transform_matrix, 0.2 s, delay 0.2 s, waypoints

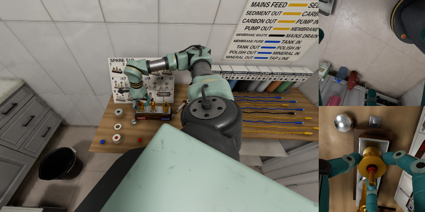R 406 -392 104, -1 0 -100, 12 -99 0, 36, tips 0 -26 146, 23 13 146, -22 13 146. L 344 385 337, 0 0 -100, 0 -100 0, 142, tips 0 82 147, 71 -41 147, -71 -41 147. Base. Head -57 50. Camera 66 -64 650, 34 -54 -77, -84 -54 0
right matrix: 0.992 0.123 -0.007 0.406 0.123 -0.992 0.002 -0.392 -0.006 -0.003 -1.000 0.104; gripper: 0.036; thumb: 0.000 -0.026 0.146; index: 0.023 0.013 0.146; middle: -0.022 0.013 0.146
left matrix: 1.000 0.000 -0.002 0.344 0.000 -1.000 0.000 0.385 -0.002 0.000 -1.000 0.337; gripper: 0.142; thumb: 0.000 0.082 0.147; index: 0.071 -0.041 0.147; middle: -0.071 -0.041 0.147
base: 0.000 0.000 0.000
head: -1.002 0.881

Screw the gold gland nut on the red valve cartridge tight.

right matrix: 0.548 -0.837 -0.005 0.407 -0.837 -0.548 0.003 -0.393 -0.005 0.002 -1.000 0.103; gripper: 0.022; thumb: 0.000 -0.010 0.140; index: 0.005 0.002 0.137; middle: -0.004 0.001 0.136
left matrix: 1.000 0.000 -0.001 0.344 0.000 -1.000 0.000 0.384 -0.001 0.000 -1.000 0.338
base: 0.000 -0.001 0.001
head: -0.999 0.881
